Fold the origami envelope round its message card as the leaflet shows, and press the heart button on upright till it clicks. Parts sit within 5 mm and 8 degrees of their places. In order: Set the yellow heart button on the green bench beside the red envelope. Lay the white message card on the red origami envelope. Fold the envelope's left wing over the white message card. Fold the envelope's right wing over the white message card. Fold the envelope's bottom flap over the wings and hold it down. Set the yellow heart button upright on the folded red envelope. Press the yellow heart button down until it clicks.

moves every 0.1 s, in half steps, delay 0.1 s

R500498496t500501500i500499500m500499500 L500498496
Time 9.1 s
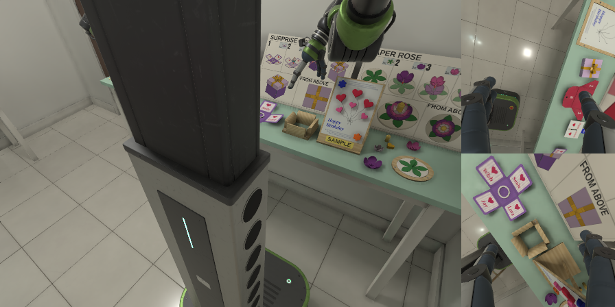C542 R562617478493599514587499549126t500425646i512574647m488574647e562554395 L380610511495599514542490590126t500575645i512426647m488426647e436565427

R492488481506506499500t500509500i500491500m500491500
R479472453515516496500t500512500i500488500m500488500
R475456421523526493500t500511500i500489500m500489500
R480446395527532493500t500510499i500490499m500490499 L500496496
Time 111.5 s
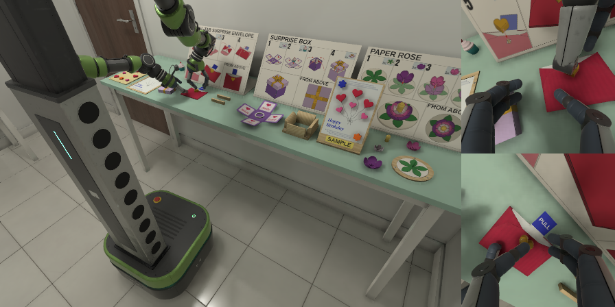C542 R445658564503600500597497525028t500478644i512523646m488523647e447562494 L421658564536567564563533430050t500534646i512467647m488467646e335584482

R503512494
R503508494t500494504
R503504494t500494503
R501502494t500494503 Lt500502500
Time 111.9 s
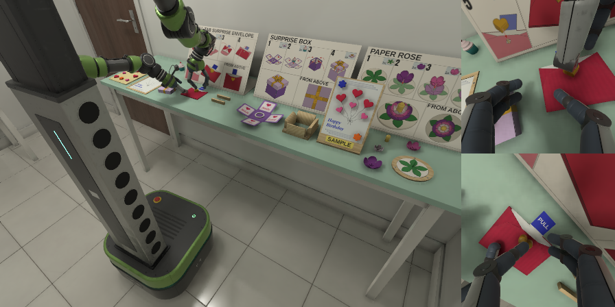C542 R445657564503600500597497525029t500477646i512523646m488523647e447563492 L421658564536568564563533430050t500534646i512467647m488467646e335584482

R499500494
R499496494t500495501
R497494494
R498494496t500497500
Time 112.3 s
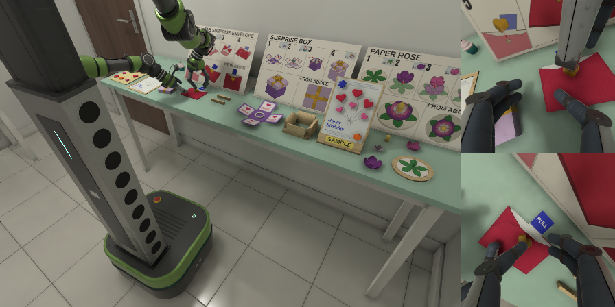C542 R445657564505600500597496524033t500473648i512523646m488523647e446564491 L421658564536568564563533429050t500534645i512467647m488467646e335584481

Rt500502499
Rt500504498
Rt500504498
hold
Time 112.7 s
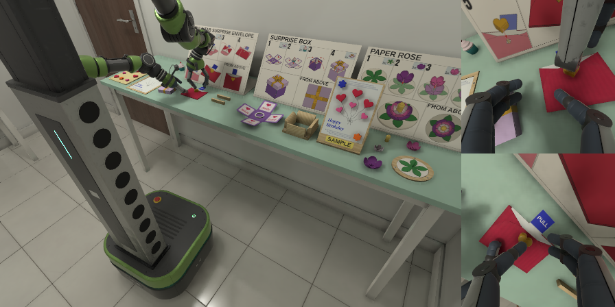C542 R445656564505600500597495524033t500473647i512523646m488523647e446565490 L421658564536568564563533429050t500534645i512467647m488467646e335584481

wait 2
R498482498 L500490498
R500464496502502502500t500496500i500504500m500504500 L498476500t500506501i500496500m500496500
R510456485508514505500t500488500i500513500m500513500 L491460507488496497500t500507500i500495499m500495500
R520460468515526512500t500486500i500515500m500514500 L480452514477494491500t500504500i500496500
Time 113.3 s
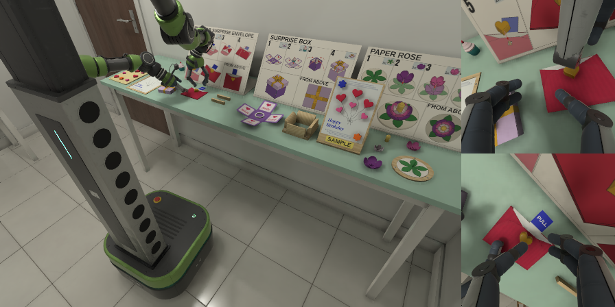C542 R445653564504600501597495524034t500474646i512524646m488525647e446566488 L421656564536568564563533429055t500537646i512465647m488465646e334584481

R529464453521534514500m500511500 L469446525467492486500t500501500
R534464445523538515500 L460446530463490486500t500499500
R537466444525540513500 L454448537463490486500
R537470442525540513500 L451454541463490486500
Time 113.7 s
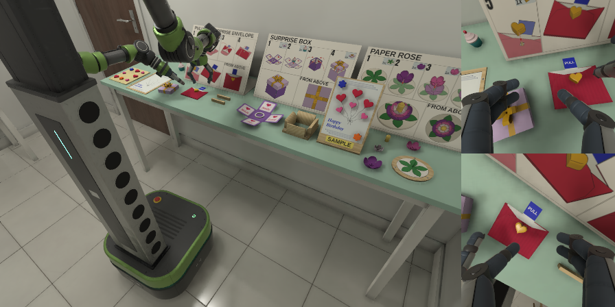C542 R450646557498599512600501504059t500462646i512538646m488537647e446576471 L416647569539577551568514428060t500540646i512462647m488462646e336584481

R539474442527538511500 L447458544464490484500
R539476440527538509500 L447462542464490484500
R539478440527538507500 L451468539463490486500
R537480440528540505500 L460476532465492488500
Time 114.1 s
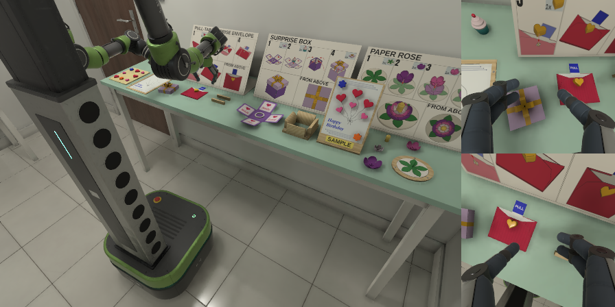C542 R457641547497596529598509481059t500461646i512538646m488537647e443582451 L407640576544582536573491432060t500540646i512462647m488462646e339584486

R539482440528540505500 L474486519475494491500
R537486440528538503500
R534490445528538501500
R527494455526536499500
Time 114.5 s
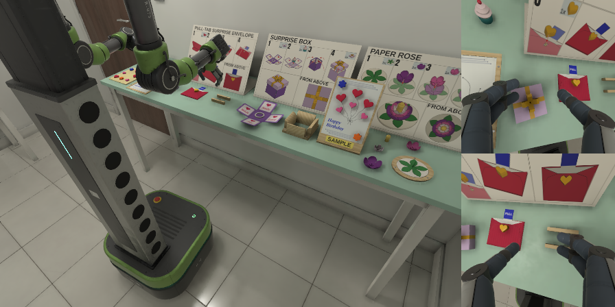C542 R464638537502590544590517461059t500461646i512538646m488537647e436584433 L403638579547584526574478436060t500540646i512462647m488462646e341584493

R517496472518526498500
hold
hold
hold
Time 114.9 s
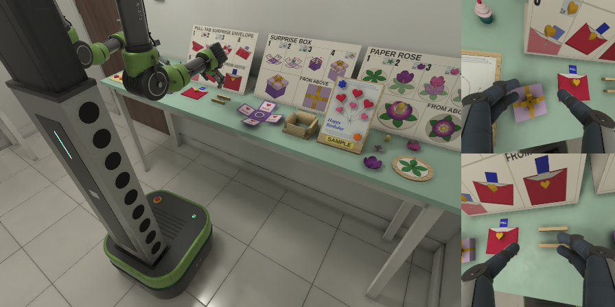C542 R467638533510585552584521450059t500461646i512538646m488537647e430583423 L402638579547584526574478436060t500540646i512462647m488462646e341584493

hold
hold
R498498496
hold
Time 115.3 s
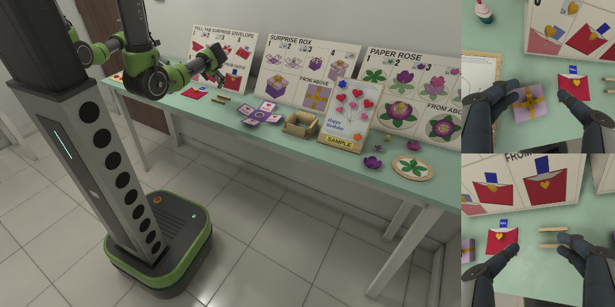C542 R467638533510585552584521450059t500461646i512538646m488537647e429583423 L403638579547585526574478436060t500540646i512462647m488462646e341584493

hold
hold
hold
hold
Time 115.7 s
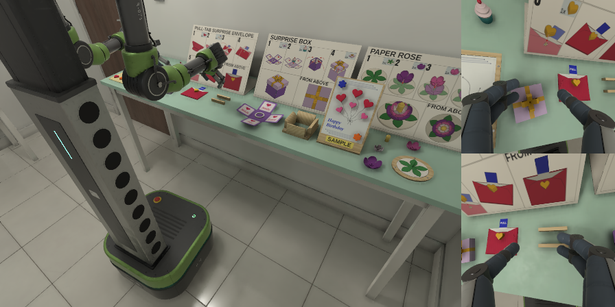C542 R467638533510585552584521450059t500461646i512538646m488537647e429583423 L403638579547585526574478436060t500540646i512462647m488462646e341584493

hold
hold
hold
hold
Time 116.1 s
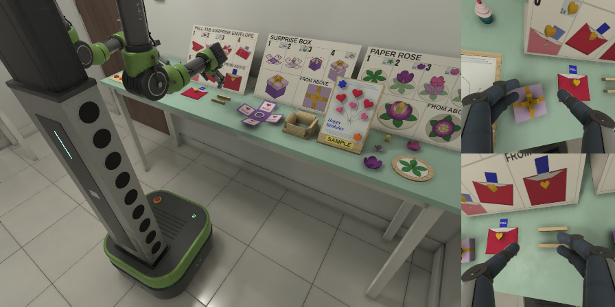C542 R467638533510585552584521450059t500461646i512538646m488537647e429583423 L403638579547585526574478436060t500540646i512462647m488462646e341584493

done
